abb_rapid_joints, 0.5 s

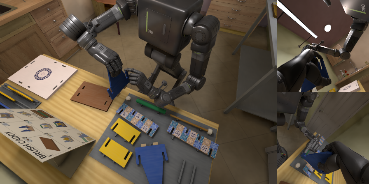R joints 72 20 -48 94 102 -89 -39, 399 15 288, -2 16 -99, -32 93 16, 21, tips 15 28 125, 21 66 125, 4 62 125, -12 64 122, -28 65 109. L joints -5 12 -7 114 125 -59 -88, 332 26 200, 26 -95 -17, -4 17 -99, 49, tips 15 -2 124, 15 -86 125, 6 -45 63, -10 -43 56, -22 -42 51. Torso joints 346. Base. Camera 637 382 720, -42 -39 -82, -67 74 -1
T_ROB_R: MoveAbsJ [71.7,20.2,-48.4,94.1,102.4,-88.6,-38.6], vmax, fine, tool0;
T_ROB_R: g_MoveTo 21.0;
T_ROB_R: Set_thumb [15.1,28.2,124.5];
T_ROB_R: Set_index [20.9,66.1,125.1];
T_ROB_R: Set_middle [4.1,62.3,125.3];
T_ROB_R: Set_ring [-12.4,63.5,121.8];
T_ROB_R: Set_little [-28.0,65.2,109.3];
T_ROB_L: MoveAbsJ [-5.0,12.4,-7.5,113.7,124.5,-59.0,-87.5], vmax, fine, tool0;
T_ROB_L: g_MoveTo 48.5;
T_ROB_L: Set_thumb [14.8,-2.4,124.4];
T_ROB_L: Set_index [15.2,-86.4,125.3];
T_ROB_L: Set_middle [6.1,-45.5,62.5];
T_ROB_L: Set_ring [-10.1,-42.7,55.6];
T_ROB_L: Set_little [-22.1,-42.3,50.7];
Set_torso [346.4];
Set_base [0.0,0.0,0.0];

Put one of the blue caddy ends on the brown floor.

T_ROB_R: MoveAbsJ [70.6,20.2,-48.9,94.4,101.6,-87.8,-39.2], vmax, fine, tool0;
T_ROB_R: g_MoveTo 3.8;
T_ROB_R: Set_thumb [15.2,37.8,124.6];
T_ROB_R: Set_index [20.9,58.4,125.2];
T_ROB_R: Set_middle [4.1,52.6,125.4];
T_ROB_R: Set_ring [-12.4,52.6,121.9];
T_ROB_R: Set_little [-27.4,54.7,109.3];
T_ROB_L: MoveAbsJ [-5.0,12.4,-7.5,113.7,124.6,-59.0,-87.6], vmax, fine, tool0;
T_ROB_L: g_MoveTo 33.6;
T_ROB_L: Set_thumb [16.4,-26.4,123.4];
T_ROB_L: Set_index [16.9,-64.3,123.3];
T_ROB_L: Set_middle [6.1,-44.7,63.2];
T_ROB_L: Set_ring [-10.6,-42.2,56.1];
T_ROB_L: Set_little [-21.7,-42.3,50.6];
Set_base [0.1,0.0,0.0];
